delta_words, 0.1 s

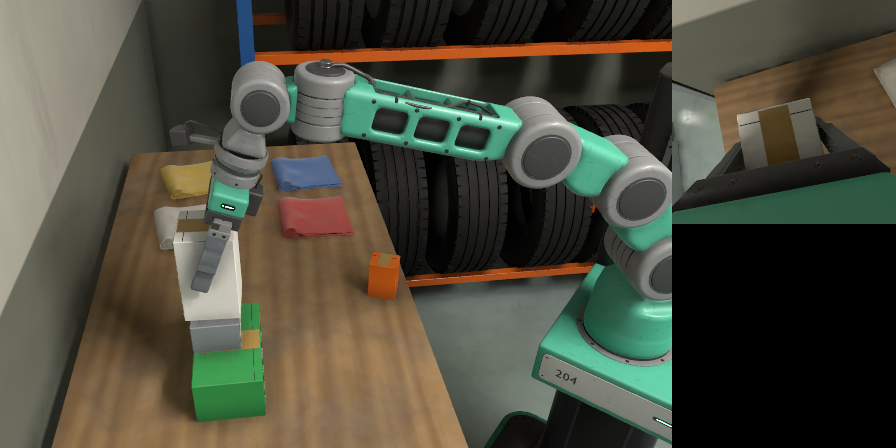R -182 545 728, -35 94 -4, -9 0 100, 96. Camera 750, 1 55 83, 100 -1 0

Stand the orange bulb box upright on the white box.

R right 0 tipaway 0 open 6
